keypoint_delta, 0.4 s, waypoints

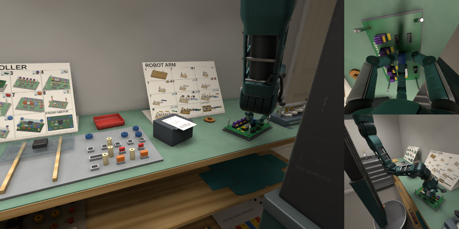R 370 320 778, 0 100 1, 4 1 -100, 13, tips 0 -15 151, 14 8 151, -12 7 151. Base. Camera 365, 1 36 93, 100 -3 0

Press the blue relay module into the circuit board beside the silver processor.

R500509498500501487498500512t502518491i479480483m513496494 B500500500
